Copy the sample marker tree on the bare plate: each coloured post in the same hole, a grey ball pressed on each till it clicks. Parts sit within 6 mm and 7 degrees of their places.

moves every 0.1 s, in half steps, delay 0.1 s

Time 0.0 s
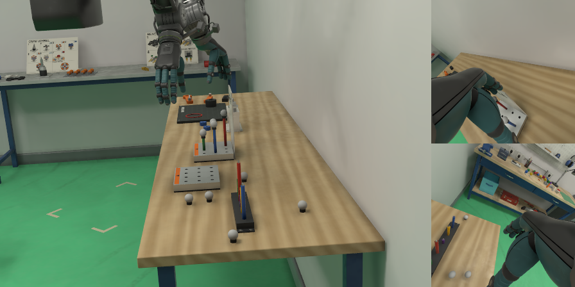C515 R471569627508600505479506402096t515488623i521606624m504606625r487607622e445452601 L499574709501600492448494415096t515512623i521394624m504394625r487393622e475497776

hold
Rm500498500
Ri498500500m500481499r500489501
Ri496500500m500456485r500458494
Ri495500500m502445462r502437467
Rm502458456r503449447
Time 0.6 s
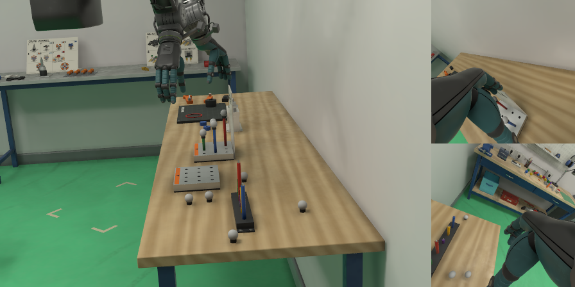C515 R471569628508600505479506402086t515488623i518605624m504573618r487578620e445452601 L499574709501600492448494415096t515512623i521394624m504394625r487393622e475497776

Ri498500500m502482469r502477457
Rr501496479
Rm500499494r500499493
Rt500501500i500499500m500500495r500500495
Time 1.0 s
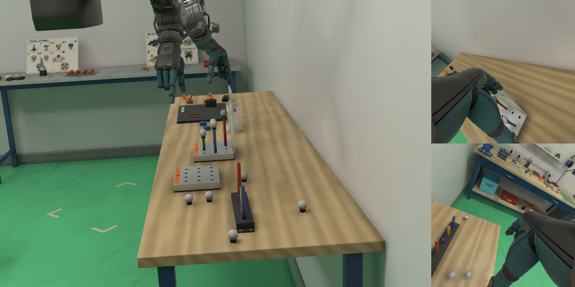C515 R471569628508600505479506402072t515488623i516605624m506544579r490540571e445452601 L499574709501600492448494415096t515512623i521394624m504394625r487393622e475497776

Rt500512501i500489501 L507498502500508497500
Rt500514501i500488501 L520494504500522494500
Rt500515501i500485501 L528490507502532493500
Rt500513500i500486500 L530490505500538492500
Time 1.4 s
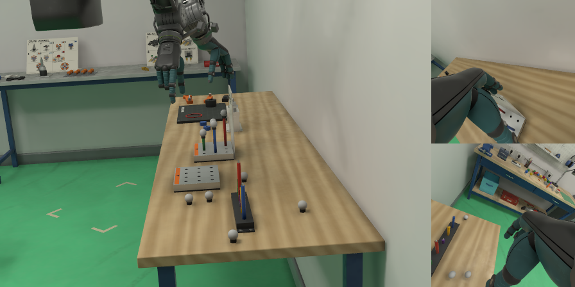C515 R471569627508600505479506402054t515500624i516594625m506544574r490540566e445452601 L501573709503600492440495420096t515512623i521394624m504394625r487393622e475496777

Rt500513500i500487500 L527490505500540492500
Rt500513500i500488500 L527490505500540492500
Rt500512500i500488500 L525492507500538492500e500470527
Rt500510500i500488500 L524494505500538492500e499470531
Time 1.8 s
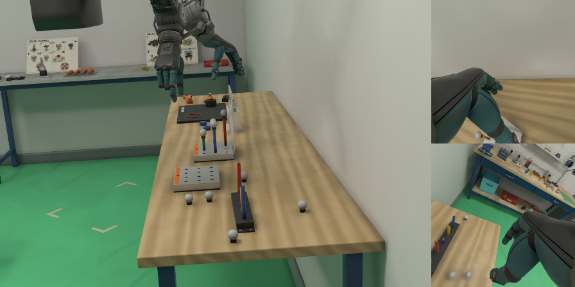C515 R471569628508600505479506402031t515515624i516577625m506544574r490540566e445452600 L507571710506599491421499439096t515512623i521394624m504394625r487393622e475491783

Rt500509500i500489500 L522494506500540492500
Rt500509500i499496500 L522494506499540490500
Rt500503500i499496500 L521496508500538489500
Rt500504500 L519496509502538490500
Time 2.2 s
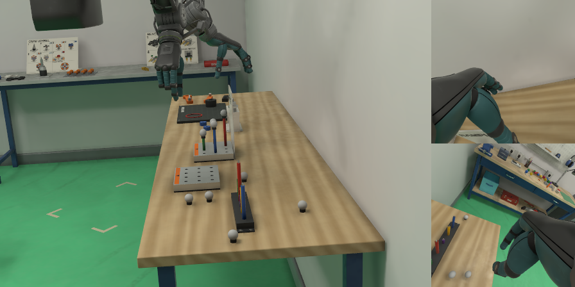C515 R471569628508600505479506402014t515526625i515567625m506544574r490540566e445452600 L511570711510599489407505463096t515512623i521394624m504394625r487393622e474487789

Rt500508498i501489498m500500499r500500499 L519498509500540492500
Rt500502499i500497499m501500500 L519498512500540492500e492482538
Rt500499500i500501500m500500501 L519498512500538492500
Ri499505501m500500501 L519498512499538490500
